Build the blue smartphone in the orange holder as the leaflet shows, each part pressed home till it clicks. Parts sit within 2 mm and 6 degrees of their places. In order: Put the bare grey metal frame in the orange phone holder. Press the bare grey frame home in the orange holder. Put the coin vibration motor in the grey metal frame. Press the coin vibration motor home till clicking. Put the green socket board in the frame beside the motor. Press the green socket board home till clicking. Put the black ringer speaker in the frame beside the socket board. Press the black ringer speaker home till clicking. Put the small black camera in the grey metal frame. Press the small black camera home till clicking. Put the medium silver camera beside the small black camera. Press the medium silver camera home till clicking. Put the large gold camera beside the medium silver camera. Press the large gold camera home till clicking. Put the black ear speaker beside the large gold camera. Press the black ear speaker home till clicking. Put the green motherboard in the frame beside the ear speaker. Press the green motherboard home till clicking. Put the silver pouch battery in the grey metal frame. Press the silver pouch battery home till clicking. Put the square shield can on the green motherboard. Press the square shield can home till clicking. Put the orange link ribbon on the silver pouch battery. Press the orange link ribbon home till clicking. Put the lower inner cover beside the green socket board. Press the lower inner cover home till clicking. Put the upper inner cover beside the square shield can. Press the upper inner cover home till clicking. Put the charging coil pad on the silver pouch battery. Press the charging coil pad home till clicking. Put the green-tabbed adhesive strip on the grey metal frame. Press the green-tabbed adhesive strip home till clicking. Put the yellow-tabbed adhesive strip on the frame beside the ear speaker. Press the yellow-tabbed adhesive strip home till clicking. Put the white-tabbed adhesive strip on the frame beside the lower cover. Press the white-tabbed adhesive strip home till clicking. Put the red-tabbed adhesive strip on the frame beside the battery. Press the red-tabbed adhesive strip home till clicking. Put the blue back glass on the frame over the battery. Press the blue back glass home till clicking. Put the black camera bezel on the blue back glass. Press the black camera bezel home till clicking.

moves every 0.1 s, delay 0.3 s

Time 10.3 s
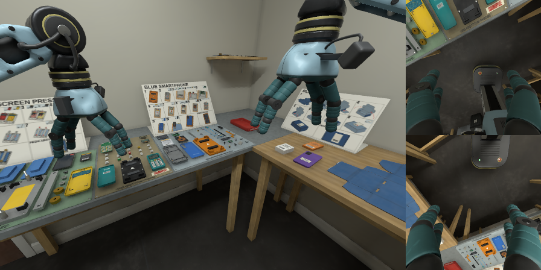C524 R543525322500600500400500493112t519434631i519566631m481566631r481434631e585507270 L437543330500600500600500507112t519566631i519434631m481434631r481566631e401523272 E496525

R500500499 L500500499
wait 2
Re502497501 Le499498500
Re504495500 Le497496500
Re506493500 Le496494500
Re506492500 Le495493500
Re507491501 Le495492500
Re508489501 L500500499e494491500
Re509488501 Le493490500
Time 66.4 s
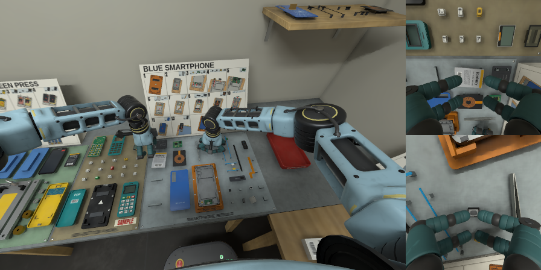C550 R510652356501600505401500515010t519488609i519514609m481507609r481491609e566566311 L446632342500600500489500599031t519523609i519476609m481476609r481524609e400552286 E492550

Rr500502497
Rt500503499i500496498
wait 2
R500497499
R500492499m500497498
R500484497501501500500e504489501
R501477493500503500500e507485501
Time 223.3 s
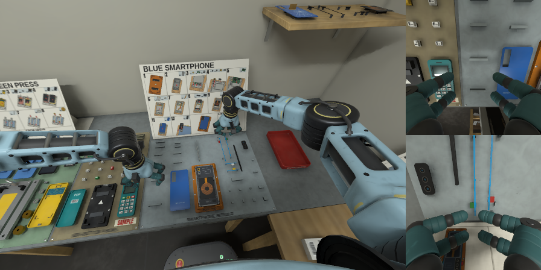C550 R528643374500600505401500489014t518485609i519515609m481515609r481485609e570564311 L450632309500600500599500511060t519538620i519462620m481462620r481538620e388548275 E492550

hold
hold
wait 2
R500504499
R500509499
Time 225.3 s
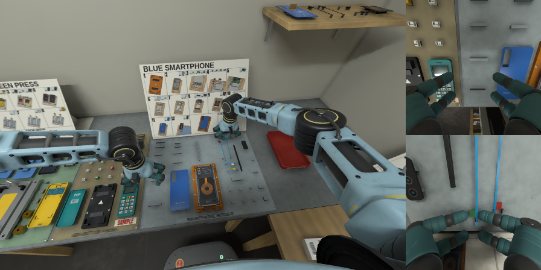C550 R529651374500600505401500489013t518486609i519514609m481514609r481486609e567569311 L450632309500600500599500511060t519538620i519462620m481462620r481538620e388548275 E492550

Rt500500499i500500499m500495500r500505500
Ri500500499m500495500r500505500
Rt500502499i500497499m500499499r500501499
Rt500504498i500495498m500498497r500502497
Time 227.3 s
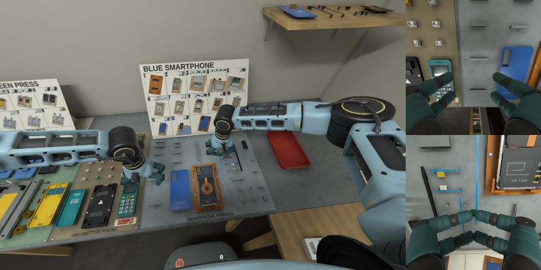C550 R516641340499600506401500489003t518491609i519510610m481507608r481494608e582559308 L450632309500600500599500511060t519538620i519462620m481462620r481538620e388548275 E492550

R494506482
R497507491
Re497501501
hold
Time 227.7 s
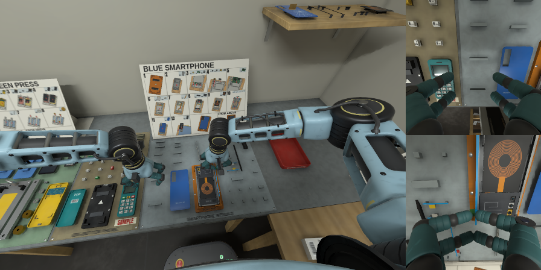C550 R511642329499600506401500489003t518491609i519510610m481507608r481494608e582560309 L450632309500600500599500511060t519538620i519462620m481462620r481538620e388548275 E492550

hold
hold
hold
hold
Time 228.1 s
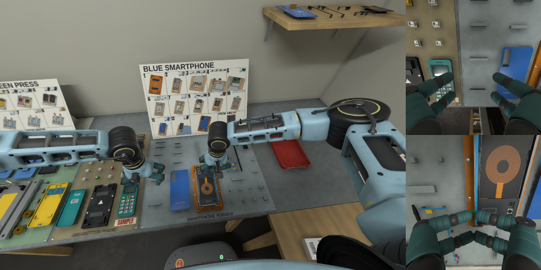C550 R511644328499600505401500489003t518491609i519510610m481507608r481494608e581560309 L450632309500600500599500511060t519538620i519462620m481462620r481538620e388548275 E492550

hold
R501504499501500500500
R502507499
R502508499
R501505500
hold
R500501499
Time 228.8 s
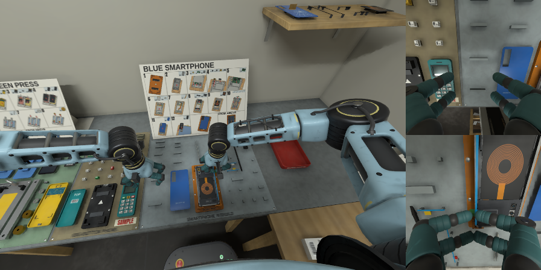C550 R511646328499600506401500489003t518491609i519510610m481507608r481494608e581561309 L450632309500600500599500511060t519538620i519462620m481462620r481538620e388548275 E492550

Rt500502499i500494495
hold
hold
R501499499501499500500
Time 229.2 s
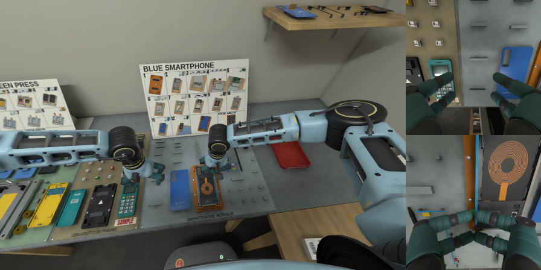C550 R511646328499600506401500489003t518491609i519510610m481507608r481494608e581562309 L450632309500600500599500511060t519538620i519462620m481462620r481538620e388548275 E492550

hold
hold
hold
R501500499
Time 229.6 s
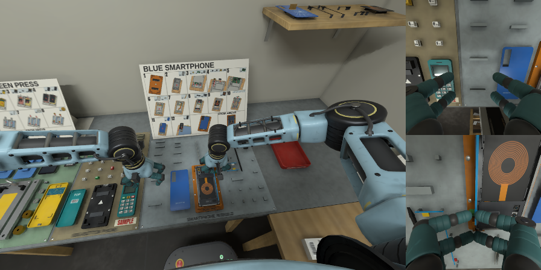C550 R512646328499600506401500488003t518491609i519510609m481507608r481494608e581562309 L450632309500600500599500511060t519538620i519462620m481462620r481538620e388548275 E492550

hold
hold
hold
Rt500502499i500496497r500501499
Rt500501500i500499499m500499500r500501500
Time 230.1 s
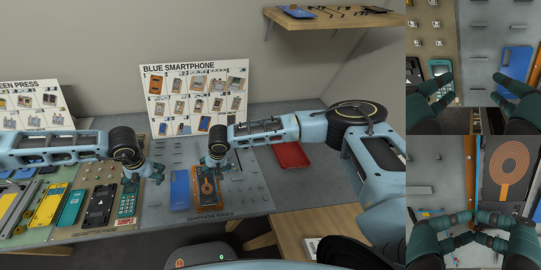C550 R512646328499600507401500488003t518491609i519510609m481507608r481494608e581562309 L450632309500600500599500511060t519538620i519462620m481462620r481538620e388548275 E492550

Rt500499500i500501500m500501500r500499500
Rt500496500i500503500m500504500r500497500
Rt500494500i500506500m500506500r500495500
Ri500504500m500506500r500493500
Ri500504500m500505501r500494501
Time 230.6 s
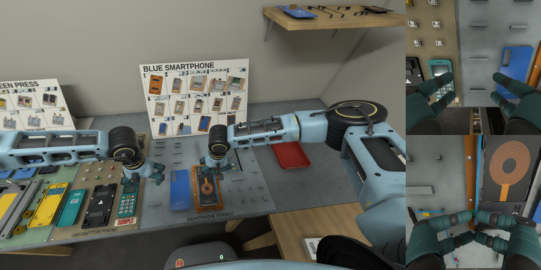C550 R512646328499600506401500488004t518490610i519510609m481507608r481493608e581562309 L450632309500600500599500511060t519538620i519462620m481462620r481538620e388548275 E492550

hold
hold
R500499500
R500498500
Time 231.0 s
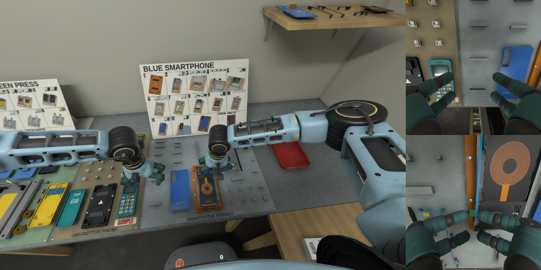C550 R512646328499600506401500488015t518485610i519515609m481514609r481486609e581562309 L450632309500600500599500511060t519538620i519462620m481462620r481538620e388548275 E492550

R500495499
R501493499
R501493499i500499500
hold
hold
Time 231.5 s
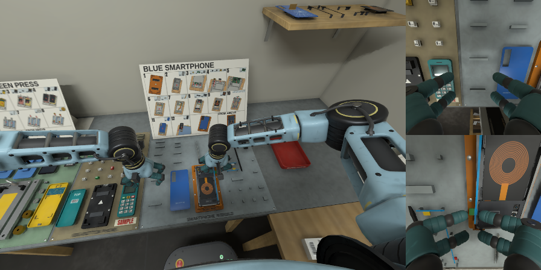C550 R512645328499600507401500488015t518485610i519516609m481514609r481485609e581561309 L450632309500600500599500511060t519538620i519462620m481462620r481538620e388548275 E492550

hold
R501500498499505500500
R503500497499512500500
R505500495499523500500
R507500494499532500500e502501499
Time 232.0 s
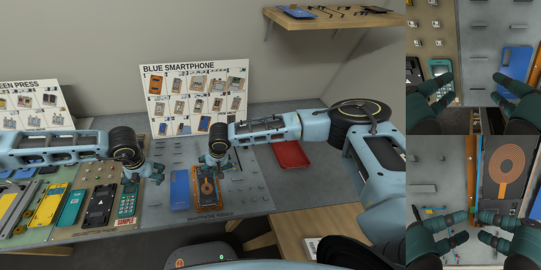C550 R512644328499600507401500488014t518485610i519515609m481514609r481485609e582561309 L450632309500600500599500511060t519538620i519462620m481462620r481538620e388548275 E492550

R509500493499540500500
R510500492498544500500
R511500492498546501500
R511500492498546501500
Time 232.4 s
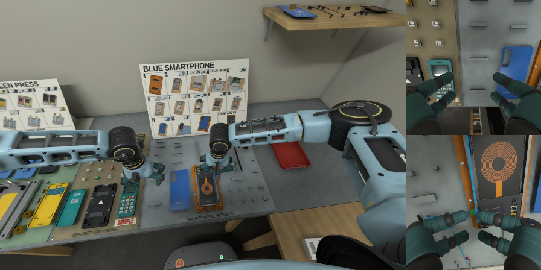C550 R513645326501600505401500517014t518485610i519515609m481514609r481485609e583561308 L450632309500600500599500511060t519538620i519462620m481462620r481538620e388548275 E492550

R511500491499546501500e512504494
R511500491499546501500e511503494
R510500491499546502500e511502494
R510500492499545502500
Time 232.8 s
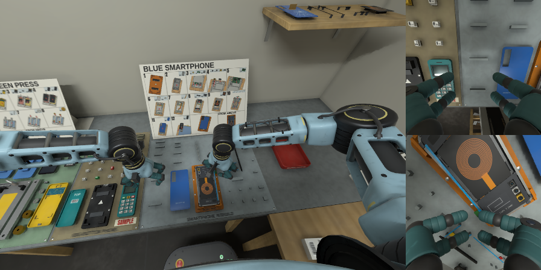C550 R517645324502600502424500566014t518485610i519515609m481514609r481485609e586563306 L450632309500600500599500511060t519538620i519462620m481462620r481538620e388548275 E492550

R508502493499537501500
R507505495500528501500
R504509497500516500500
R502512498
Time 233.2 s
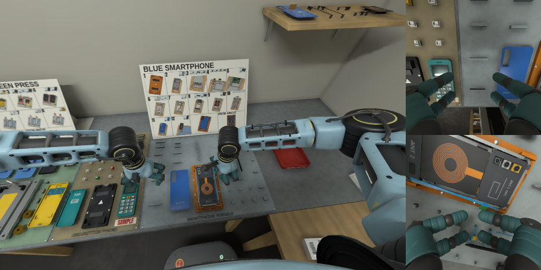C550 R520645321501600500469500595014t518485610i519515609m481514609r481485609e591564304 L450632309500600500599500511060t519538620i519462620m481462620r481538620e388548275 E492550

R499509499500502500500
R498505499
R498501499
R498500498
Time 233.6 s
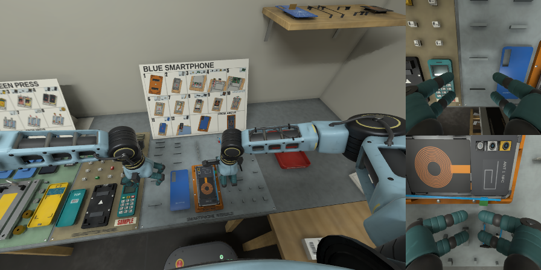C550 R522648320500600500488500599014t518485610i519515609m481514609r481485609e591567303 L450632309500600500599500511060t519538620i519462620m481462620r481538620e388548275 E492550

R497499498
hold
R498499499
hold
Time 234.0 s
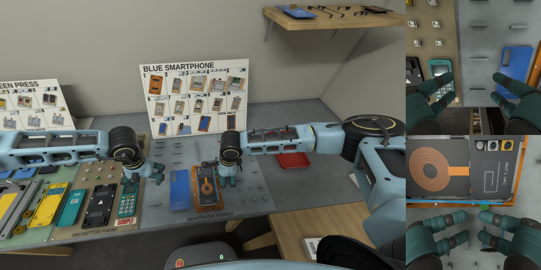C550 R521649320500600500489500599014t518485610i519515609m481514609r481485609e590567303 L450632309500600500599500511060t519538620i519462620m481462620r481538620e388548275 E492550

hold
R501500499
hold
R502500500
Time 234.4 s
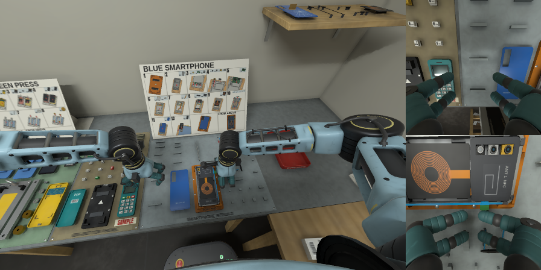C550 R520649320500600500489500599014t518485610i519515609m481514609r481485609e590567304 L450632309500600500599500511060t519538620i519462620m481462620r481538620e388548275 E492550

R502498500
R503496500
R502490499
R502486499
R501488499
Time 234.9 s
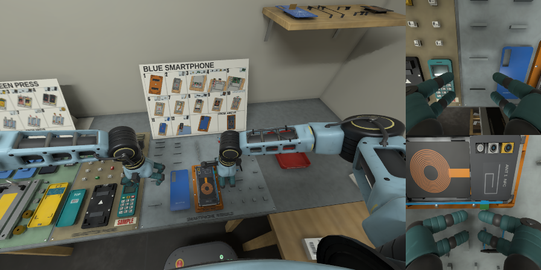C550 R521649320500600500488500599014t518485610i519515609m481514609r481485609e590567303 L450632309500600500599500511060t519538620i519462620m481462620r481538620e388548275 E492550

hold
hold
hold
R495500491
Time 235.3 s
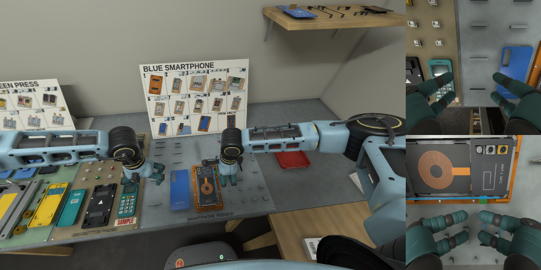C550 R521645320500600500488500599014t518485610i519515609m481514609r481485609e592565303 L450632309500600500599500511060t519538620i519462620m481462620r481538620e388548275 E492550

R491500483
R488501477
R489502478
R492503485
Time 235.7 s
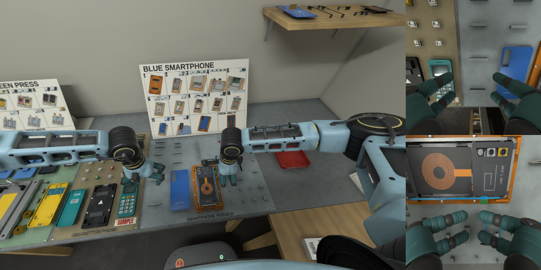C550 R520645318500600500488500599014t518485610i519515609m481514609r481485609e591566303 L450632309500600500599500511060t519538620i519462620m481462620r481538620e388548275 E492550

R496505492
R499507497
R501508499
R501508499e497501501
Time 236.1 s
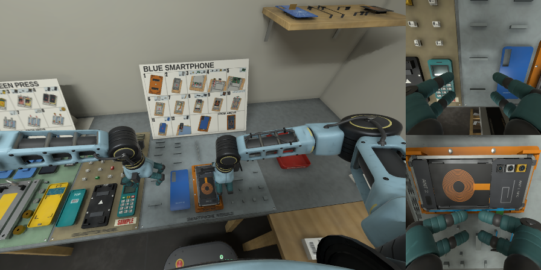C550 R517646313500600500488500599014t518485610i519515609m481514609r481485609e589567304 L450632309500600500599500511060t519538620i519462620m481462620r481538620e388548275 E492550

R501509500
R501508500
Ri500501502
Ri500501503
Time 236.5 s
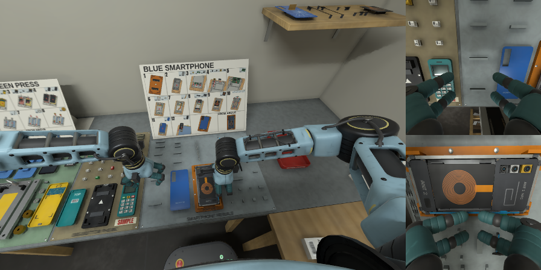C550 R517647313500600500488500599013t518486608i519514608m481514609r481485609e589568304 L450632310500600500599500511060t519538620i519462620m481462620r481538620e388548276 E492550

R501506500t500499503
R501498500i500502504
R499490500t500499504
R491486499i500502504
R482485497i500501501
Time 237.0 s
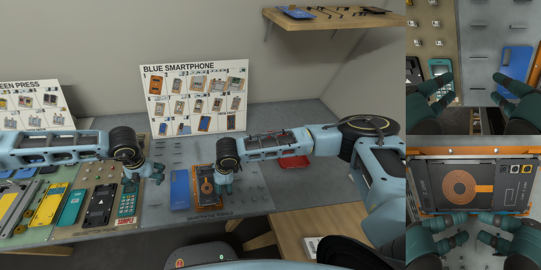C550 R517647313499600500488500599013t518486608i519514608m481514609r481485609e589567305 L450632310500600500599500511060t519538620i519462620m481462620r481538620e388548276 E492550

R475488495t500500499i500499499
R474492495
R481495496
R490498498
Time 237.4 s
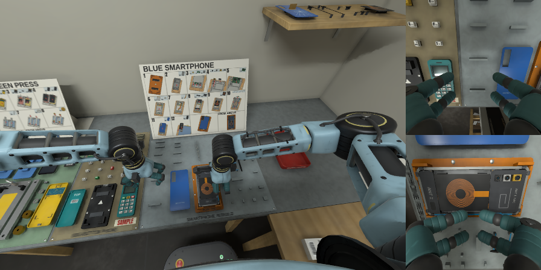C550 R512643312500600500489500599015t518485611i519516611m481514609r481485609e585567306 L450632309500600500599500511060t519538620i519462620m481462620r481538620e388548275 E492550

hold
hold
hold
R504500502500495500500
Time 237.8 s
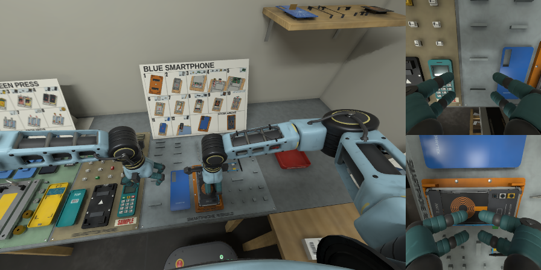C550 R507642311501600500489500599015t518485610i519515610m481514609r481485609e581567308 L450632309500600500599500511060t519538620i519462620m481462620r481538620e388548275 E492550

R507500505500488500500
R514500511500477500500e510491498
R519499516500468500500
R523499520500460500500
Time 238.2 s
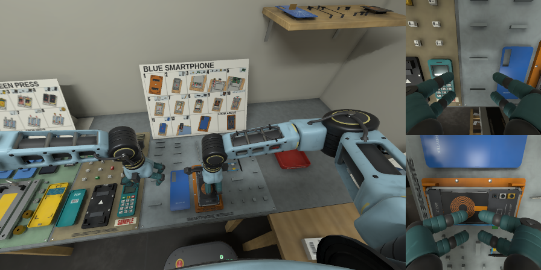C550 R508642312500600500483500599015t518485610i519515610m481514609r481485609e581567308 L450632309500600500599500511060t519538620i519462620m481462620r481538620e388548275 E492550

R525500522500456500500
R525500522500455500500
R526500522500454500500
R526500522500454500500e514490494
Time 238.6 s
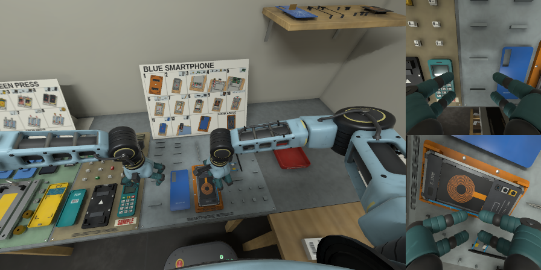C550 R515642318500600500444500583015t518485610i519515610m481514609r481485609e587563306 L450632309500600500599500511060t519538620i519462620m481462620r481538620e388548275 E492550

R526500522500454500500
R525500522501455500500
R524500520501458500500
R520500517501465499500
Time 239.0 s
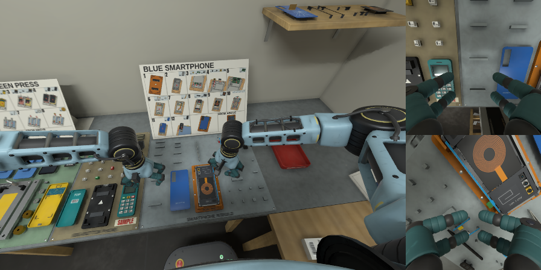C550 R524642326500600500409500541015t518485610i519515610m481514609r481485609e592561304 L450632309500600500599500511060t519538620i519462620m481462620r481538620e388548275 E492550

R515501513500473499500
R509502508500482499500
R506503504500489500500
R503503501
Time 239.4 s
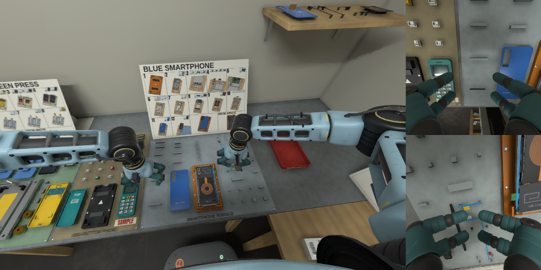C550 R530642332500600500400500501015t518485610i519515610m481514609r481485609e595560302 L450632309500600500599500511060t519538620i519462620m481462620r481538620e388548275 E492550

hold
hold
hold
hold
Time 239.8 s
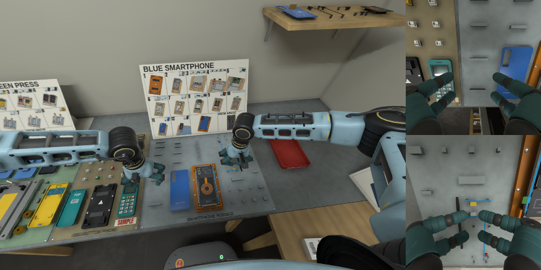C550 R532644334500600500401500488015t518485610i519515610m481514609r481485609e596560301 L450632309500600500599500511060t519538620i519462620m481462620r481538620e388548275 E492550

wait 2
R500505499
R500510499
R500515499
R500515500
R500514499e495502503
R500511499e495502503
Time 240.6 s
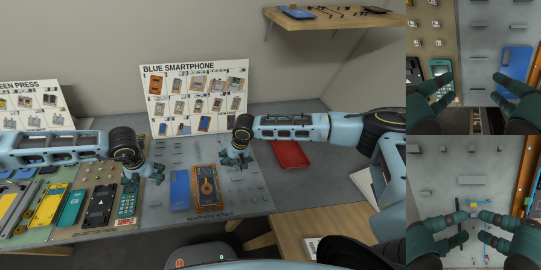C550 R532645334500600500401500488015t518485610i519515610m481514609r481485609e595561301 L450632309500600500599500511060t519538620i519462620m481462620r481538620e388548275 E492550

R500507499
R500504499
R500502499
hold
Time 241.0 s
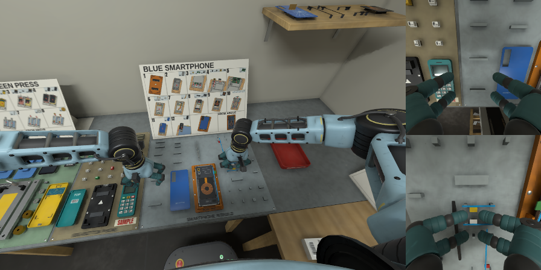C550 R532650334500600500401500488015t518485610i519515610m481514609r481485609e593562302 L450632309500600500599500511060t519538620i519462620m481462620r481538620e388548275 E492550

hold
hold
Rt500506499i500494499m500495500r500505500
hold
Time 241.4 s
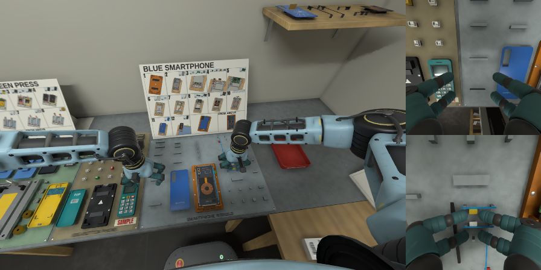C550 R532651334500600500401500488015t518485610i519515610m481514609r481485609e593562302 L450632309500600500599500511060t519538620i519462620m481462620r481538620e388548275 E492550

Rm500495500
Rt500505500i500495500m500495500r500505500
Rt500505500i500495500m500495500r500505500
Rt501500500i500500501m500495500
Rt500501499i500498499m500500499r500500499
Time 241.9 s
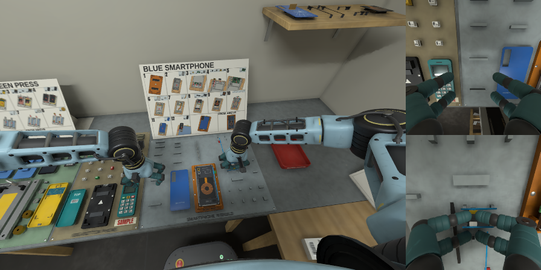C550 R532651334500600500401500488003t518490609i519510609m481510609r481490609e593562302 L450632309500600500599500511060t519538620i519462620m481462620r481538620e388548275 E492550

R500501499t500503498i500496497m500498498r500502498
Rt500503498i500496497m500498497
hold
hold
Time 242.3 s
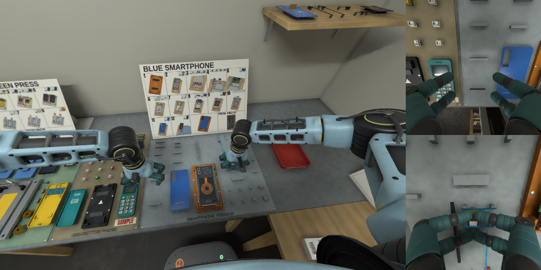C550 R532651334500600500401500488002t519491610i519509610m481507609r481493609e593562302 L450632309500600500599500511060t519538620i519462620m481462620r481538620e388548275 E492550

R500497499
R499492499
R495484500
R487478501
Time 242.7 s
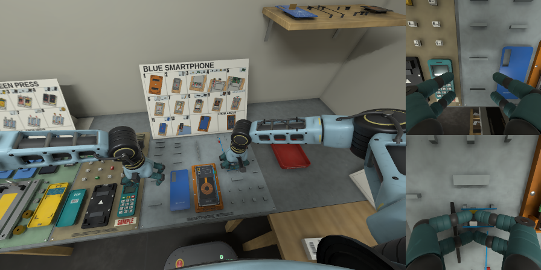C550 R532651334500600500401500488002t519491609i519509609m481506608r481493608e593562302 L450632309500600500599500511060t519538620i519462620m481462620r481538620e388548275 E492550

R467479503
R448484505
R437491506
R437495506e445504520
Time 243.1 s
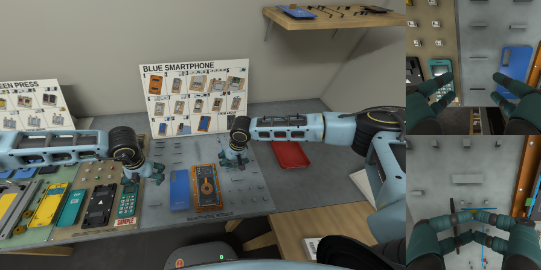C550 R528645335500600500401500488002t519491609i519509609m481506608r481493608e591560304 L450632309500600500599500511060t519538620i519462620m481462620r481538620e388548275 E492550

R449499504501500500500
R463502502
R479505501
R491507501
